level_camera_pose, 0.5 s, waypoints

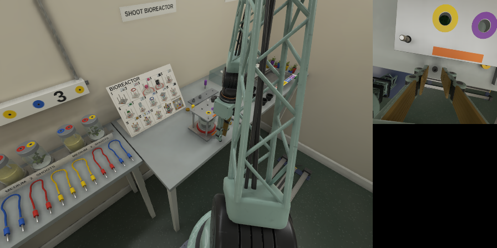R 192 683 629, 0 100 0, 68 0 73, 37. Base. Camera 738, 0 69 72, 100 0 0
R548671407500600500568500573037 B500500500

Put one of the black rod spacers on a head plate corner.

R548678407500600500569500573037
